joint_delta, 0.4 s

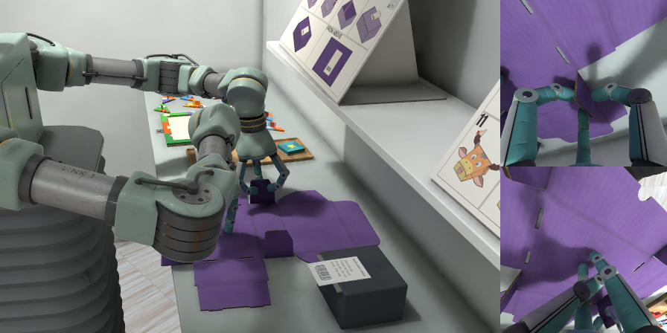R joints 77 22 -83 107 -136 105 141, 455 -20 786, 4 14 -99, 1 99 14, 30, tips 0 34 130, 13 13 156, -15 8 156. L joints 75 26 -74 91 -145 112 114, 562 103 799, 14 -8 -99, 2 100 -8, 26, tips 0 21 133, 18 -10 133, -19 -11 133. Torso joints 255. Base. Camera 381 -949 1386, 13 89 -44, 99 -14 1

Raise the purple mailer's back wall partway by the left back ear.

R483500493490490485498499t500500500i501500500m500500500 L500501500493502497494486t500494500i493503500m507504500 B500500500
